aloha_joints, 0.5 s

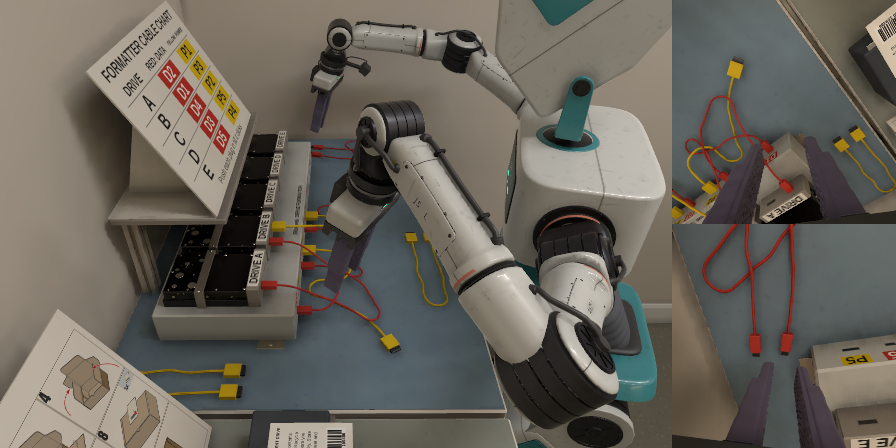R joints 110 39 -106 56 100 -82 17, 648 -362 99, 26 -1 -97, 3 100 0, 23. L joints 152 70 -114 114 116 -100 30, 377 321 211, 25 -7 -97, 26 97 0, 44. Torso joints 244. Base. Camera 217 867 722, 24 -77 -60, -96 -29 -1
[2.648, 1.223, -1.986, 1.997, 2.020, -1.747, 0.519, 0.34, 1.928, 0.684, -1.856, 0.982, 1.753, -1.427, 0.303, 0.18, 0.244, 0.000, 0.000, 0.000]

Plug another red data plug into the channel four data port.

[2.647, 1.222, -1.986, 1.997, 2.021, -1.746, 0.519, 0.34, 1.901, 0.698, -1.856, 1.013, 1.737, -1.394, 0.322, 0.18, 0.244, 0.000, 0.000, 0.000]
